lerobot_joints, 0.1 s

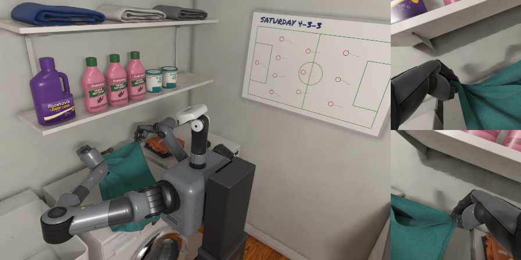R joints 26 15 -6 127 18 -86 31, 597 -143 251, 34 35 -87, 93 1 37, 0, tips 15 53 118, 24 53 124, 6 58 126, -13 50 121. L joints 52 86 -52 132 36 -44 88, 596 148 255, 35 -35 -87, -93 1 -38, 0, tips 14 -50 118, 25 -59 125, 6 -57 124, -13 -53 121. Torso joints 641. Base. Camera -490 715 1013, 55 -70 -45, -77 -64 6
{"right_j1.pos": 26.4, "right_j2.pos": 14.5, "right_j3.pos": -6.4, "right_j4.pos": 126.9, "right_j5.pos": 18.1, "right_j6.pos": -86.5, "right_j7.pos": 30.7, "right_grip.pos": 0, "right_thumb_x.pos": 15.1, "right_thumb_y.pos": 52.9, "right_thumb_z.pos": 117.8, "right_index_x.pos": 24.0, "right_index_y.pos": 53.1, "right_index_z.pos": 123.6, "right_middle_x.pos": 5.6, "right_middle_y.pos": 57.9, "right_middle_z.pos": 126.2, "right_ring_x.pos": -12.8, "right_ring_y.pos": 50.1, "right_ring_z.pos": 121.2, "left_j1.pos": 51.8, "left_j2.pos": 86.3, "left_j3.pos": -52.3, "left_j4.pos": 132.0, "left_j5.pos": 35.9, "left_j6.pos": -43.9, "left_j7.pos": 87.5, "left_grip.pos": 0, "left_thumb_x.pos": 14.2, "left_thumb_y.pos": -50.2, "left_thumb_z.pos": 118.3, "left_index_x.pos": 24.6, "left_index_y.pos": -59.1, "left_index_z.pos": 124.6, "left_middle_x.pos": 5.6, "left_middle_y.pos": -57.5, "left_middle_z.pos": 123.7, "left_ring_x.pos": -13.1, "left_ring_y.pos": -53.1, "left_ring_z.pos": 120.9, "t1.pos": 641.4, "forward.pos": 0.0, "left.pos": 0.0, "turn_left.pos": 0.0}

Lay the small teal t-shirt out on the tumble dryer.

{"right_j1.pos": 25.7, "right_j2.pos": 14.4, "right_j3.pos": -7.1, "right_j4.pos": 121.2, "right_j5.pos": 17.8, "right_j6.pos": -81.3, "right_j7.pos": 29.0, "right_grip.pos": 0, "right_thumb_x.pos": 21.2, "right_thumb_y.pos": 71.8, "right_thumb_z.pos": 106.3, "right_index_x.pos": 23.1, "right_index_y.pos": 35.5, "right_index_z.pos": 114.9, "right_middle_x.pos": 5.6, "right_middle_y.pos": 44.4, "right_middle_z.pos": 119.2, "right_ring_x.pos": -12.9, "right_ring_y.pos": 50.1, "right_ring_z.pos": 121.3, "left_j1.pos": 52.6, "left_j2.pos": 79.9, "left_j3.pos": -56.1, "left_j4.pos": 126.0, "left_j5.pos": 32.6, "left_j6.pos": -45.0, "left_j7.pos": 86.2, "left_grip.pos": 0, "left_thumb_x.pos": 21.1, "left_thumb_y.pos": -71.1, "left_thumb_z.pos": 106.1, "left_index_x.pos": 22.6, "left_index_y.pos": -37.8, "left_index_z.pos": 114.9, "left_middle_x.pos": 5.6, "left_middle_y.pos": -49.3, "left_middle_z.pos": 119.6, "left_ring_x.pos": -13.1, "left_ring_y.pos": -53.1, "left_ring_z.pos": 120.9, "t1.pos": 640.4, "forward.pos": 0.0, "left.pos": 0.0, "turn_left.pos": 0.0}
